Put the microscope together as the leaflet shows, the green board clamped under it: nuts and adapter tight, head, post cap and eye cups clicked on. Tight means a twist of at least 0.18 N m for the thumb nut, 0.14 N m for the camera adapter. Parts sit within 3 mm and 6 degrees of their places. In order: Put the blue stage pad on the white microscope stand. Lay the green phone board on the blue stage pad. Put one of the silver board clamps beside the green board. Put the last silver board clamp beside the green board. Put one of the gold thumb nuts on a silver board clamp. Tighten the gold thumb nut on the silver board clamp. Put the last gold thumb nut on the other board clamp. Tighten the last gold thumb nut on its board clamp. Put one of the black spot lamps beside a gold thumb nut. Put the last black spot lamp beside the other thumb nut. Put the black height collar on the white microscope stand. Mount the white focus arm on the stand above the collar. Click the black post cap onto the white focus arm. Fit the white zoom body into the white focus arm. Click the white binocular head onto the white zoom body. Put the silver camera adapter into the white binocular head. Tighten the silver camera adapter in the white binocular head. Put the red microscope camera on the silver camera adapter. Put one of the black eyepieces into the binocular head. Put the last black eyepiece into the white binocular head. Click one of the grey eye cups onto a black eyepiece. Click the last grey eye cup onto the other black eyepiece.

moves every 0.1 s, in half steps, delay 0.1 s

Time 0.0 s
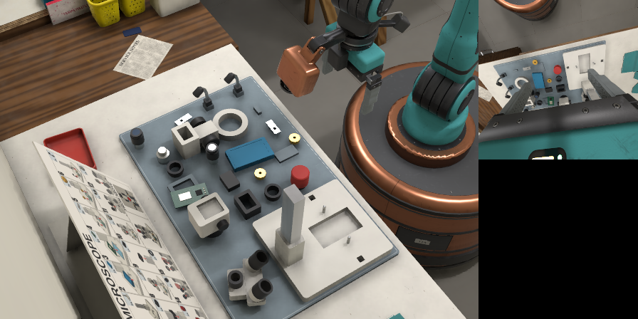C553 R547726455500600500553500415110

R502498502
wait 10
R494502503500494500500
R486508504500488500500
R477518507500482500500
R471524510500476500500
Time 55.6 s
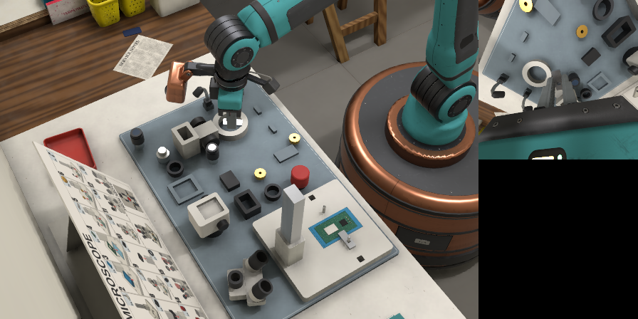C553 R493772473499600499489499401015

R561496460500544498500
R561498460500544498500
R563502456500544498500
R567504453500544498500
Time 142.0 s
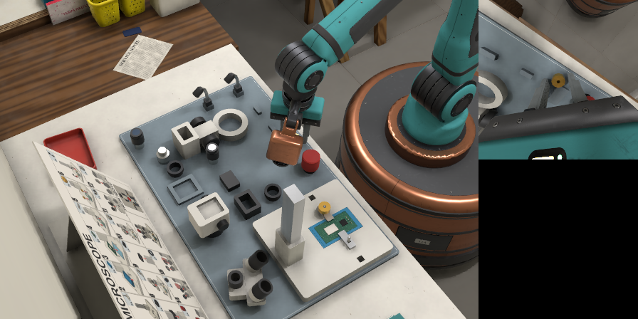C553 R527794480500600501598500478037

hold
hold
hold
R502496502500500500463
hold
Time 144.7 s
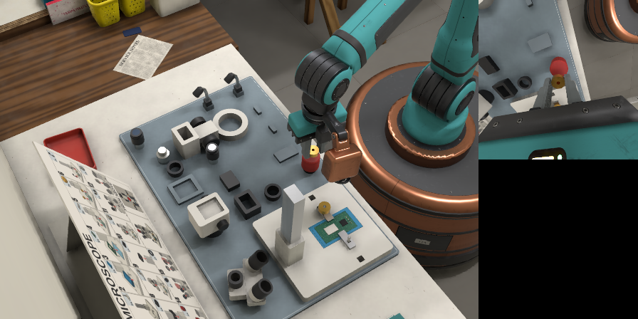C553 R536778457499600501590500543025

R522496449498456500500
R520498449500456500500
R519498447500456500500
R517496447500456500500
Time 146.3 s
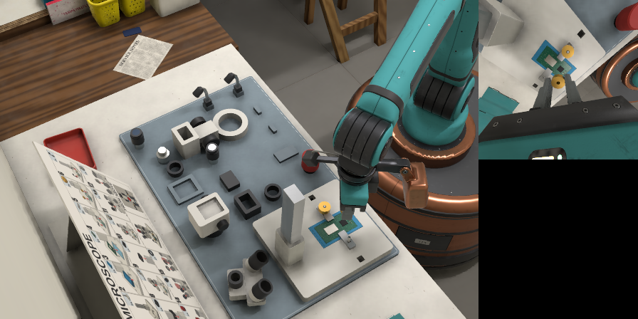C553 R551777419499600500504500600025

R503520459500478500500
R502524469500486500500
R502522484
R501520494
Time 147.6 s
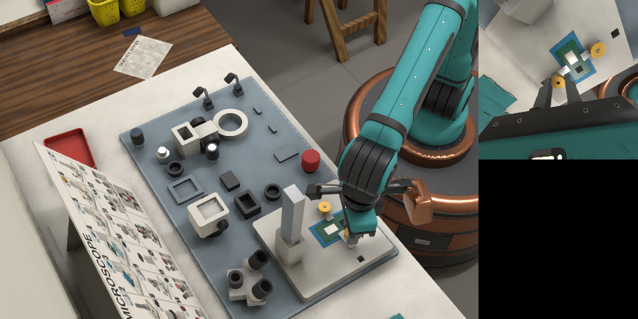C553 R552783410499600500488500599025

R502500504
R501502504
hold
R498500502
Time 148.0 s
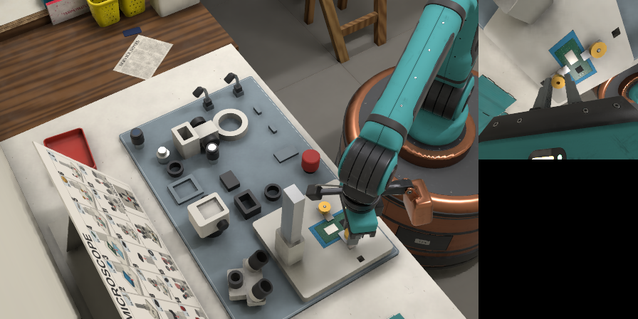C553 R552784410499600500488500599025

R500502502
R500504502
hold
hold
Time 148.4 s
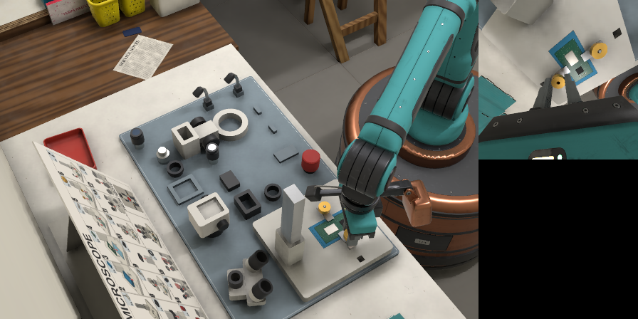C553 R552785410499600500488500599025

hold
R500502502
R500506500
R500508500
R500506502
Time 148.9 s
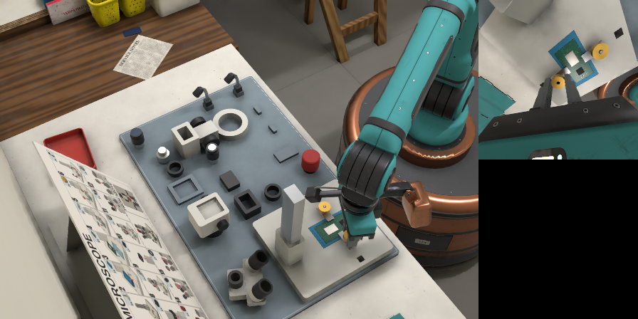C553 R552786410499600500488500599025

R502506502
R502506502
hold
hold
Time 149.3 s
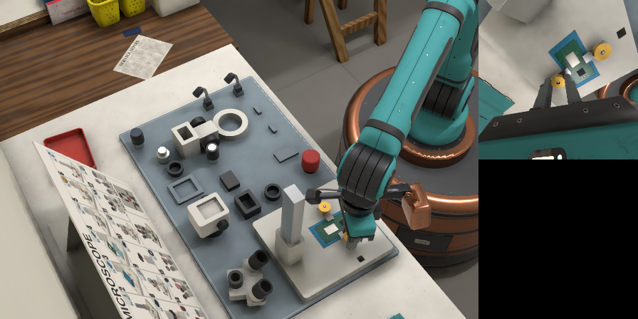C553 R552787410499600500488500599025

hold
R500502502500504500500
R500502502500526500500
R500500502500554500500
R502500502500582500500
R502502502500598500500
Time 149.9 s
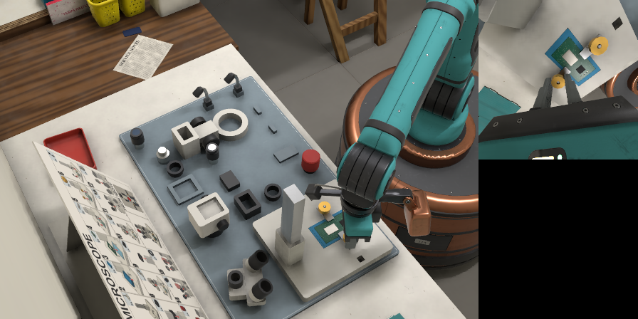C553 R552787410499600500507500600025

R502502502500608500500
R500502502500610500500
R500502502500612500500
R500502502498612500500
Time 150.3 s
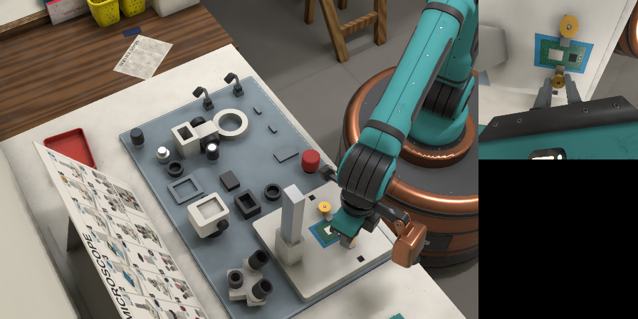C553 R552787410499600501565500576025

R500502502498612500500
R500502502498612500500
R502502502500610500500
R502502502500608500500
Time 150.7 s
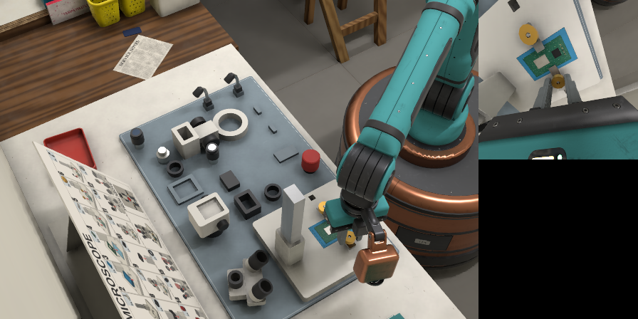C553 R552787410500600501598500518025

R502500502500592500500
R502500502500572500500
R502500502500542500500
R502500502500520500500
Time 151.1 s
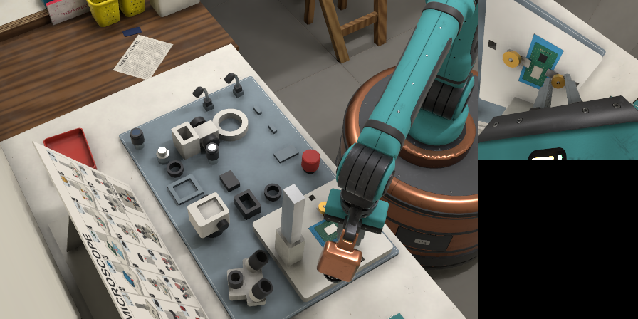C553 R552787410500600501594500466025

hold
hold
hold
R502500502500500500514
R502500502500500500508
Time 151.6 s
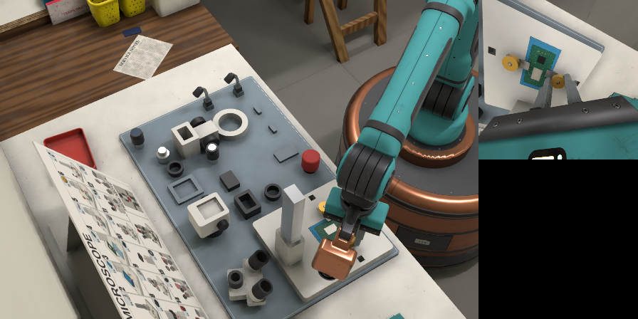C553 R552787410500600501592500462025

R500500502
hold
R500498502498488500500
R500498502498462500500
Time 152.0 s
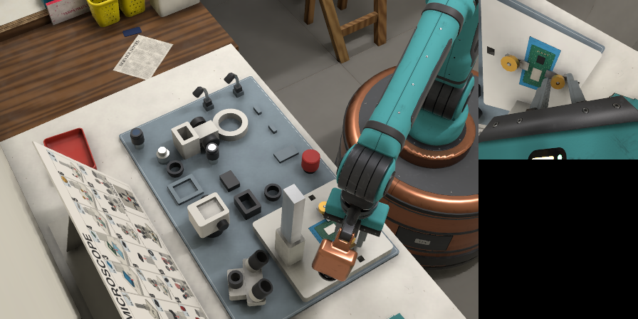C553 R552788410500600501592500462033

R500498502500432500500
R500496502500408500500
R500496502500396500500
R501496504500392500500
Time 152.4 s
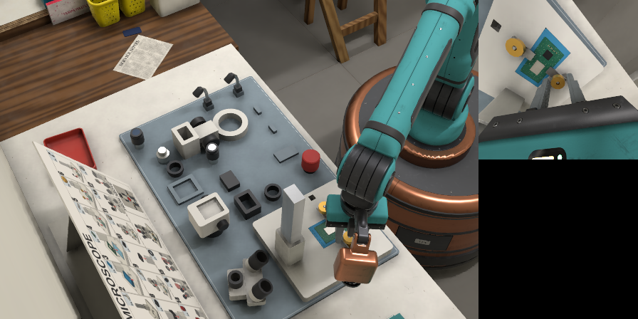C553 R552788410500600500600500502033

R501498504500390500500
R501498504500390500500
R502498502500390500500
R500498502500390500500
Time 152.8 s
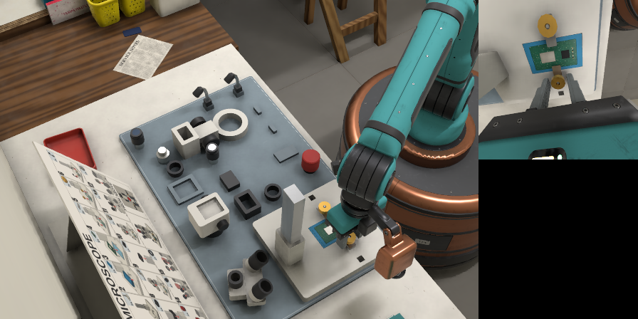C553 R552788410499600500577500564033

R500498502500390498500
R498498502500390498500
R500498502500400500500
R500496502500418500500
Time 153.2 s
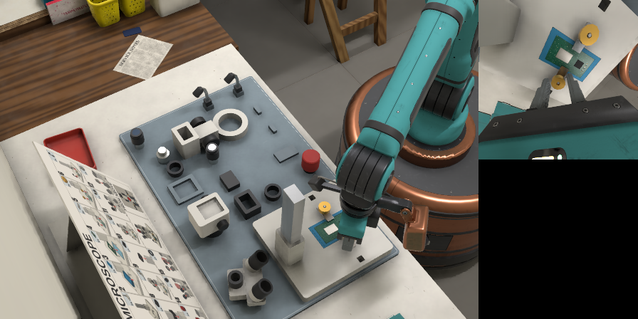C553 R552788410500600500520500598033

R502496502500444500500
hold
R500498502500490500500
hold
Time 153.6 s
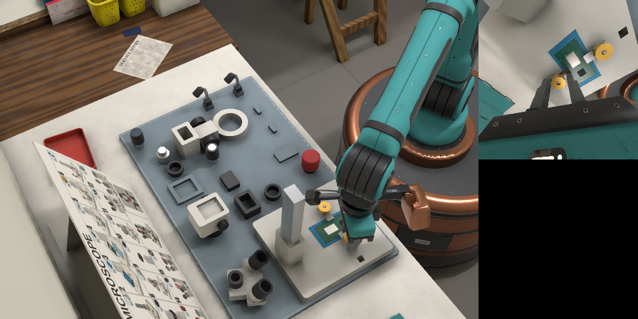C553 R552788410500600500488500599033

hold
hold
R500496502500500500467
hold
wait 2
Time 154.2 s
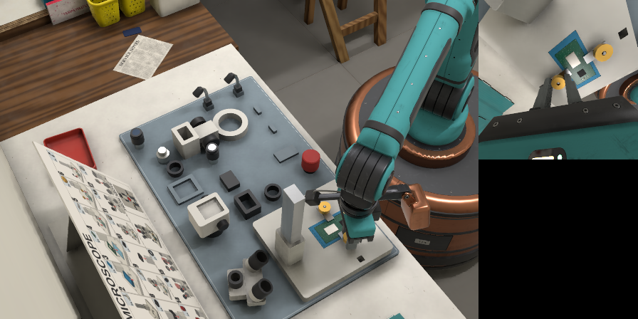C553 R552788410500600500487500599024

R502498502500514500500
R502498502500540500500
R502498502500570500500
R502496502500592500500
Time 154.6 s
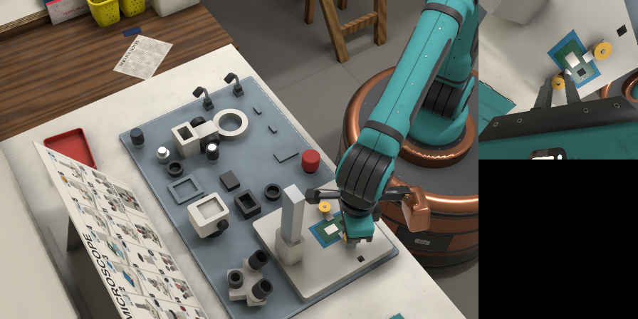C553 R552788410500600500495500600023

R502496502500604500500
R502496502500610500500
R502496502500612500500
R502498502500612500500
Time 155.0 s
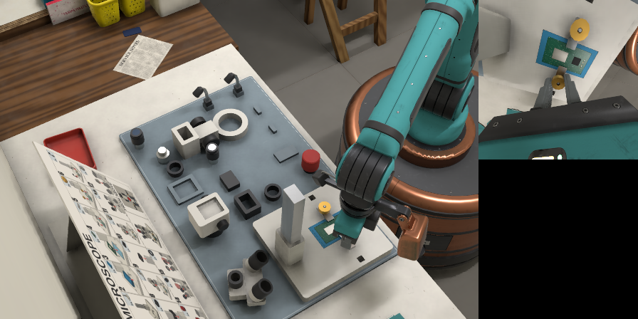C553 R552788410500600500552500586023

R502498502500610500500
R502498502500610500500
R502498502500612500500
R502496500500612500500
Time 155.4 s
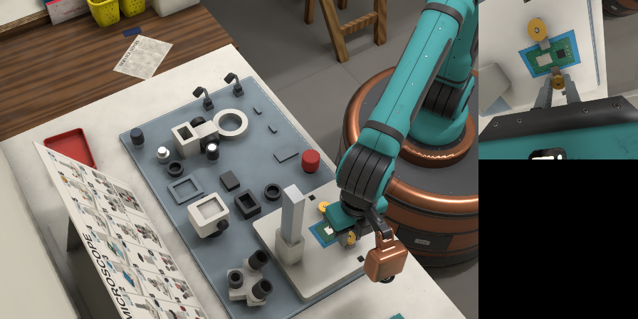C553 R552788410500600500594500535023

R502496500500602500500
R500496500500582500500
R500496500500556500500
R500496500500530500500
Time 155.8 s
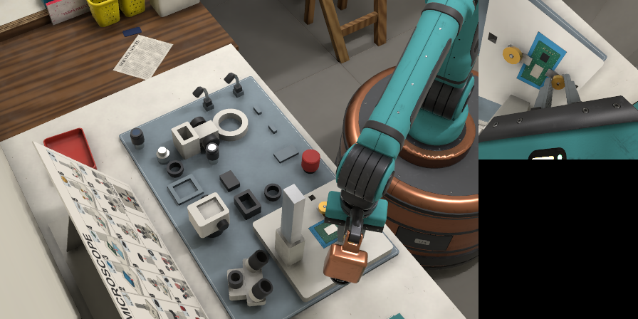C553 R552788410500600501596500474023

hold
hold
hold
R500496500498500500514
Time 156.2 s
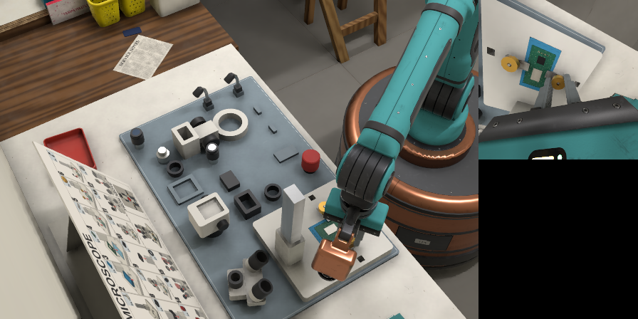C553 R552788410500600501592500461023

R500496500498500500510
hold
hold
R502496504500486500500
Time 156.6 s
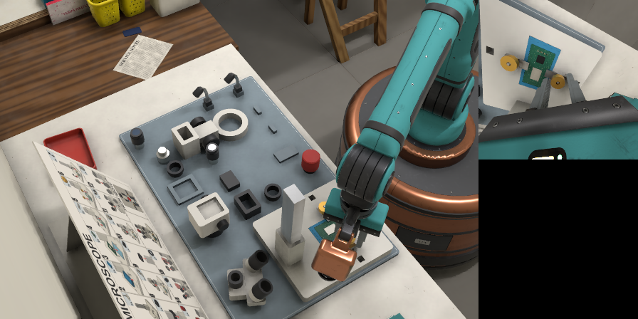C553 R552788410500600500592500462033

R502496502500462500500
R500496502500432500500
R500496502500410500500
R501498504500396500500
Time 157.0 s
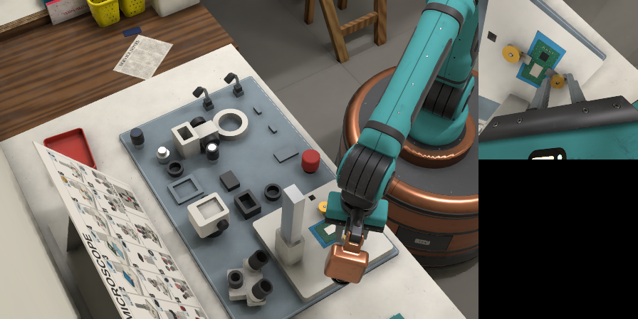C553 R552788410500600500599500487033

R501498504500390500500
R501498504500390500500
R501498504500390500500
R502498502500390500500
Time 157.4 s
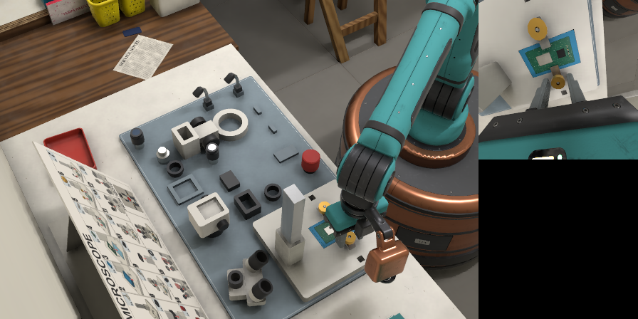C553 R552788410500600500586500550033

R502498502500390500500
R500498500500390500500
R500498502500390500500
R498496502500400498500
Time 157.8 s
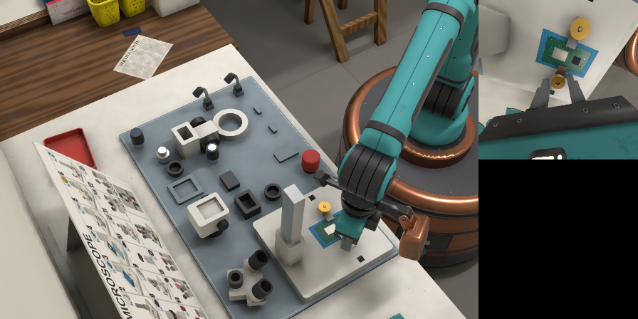C553 R552788410499600500536500593033

R500496502500418498500
R500496502500446500500
R500498502500472500500
hold
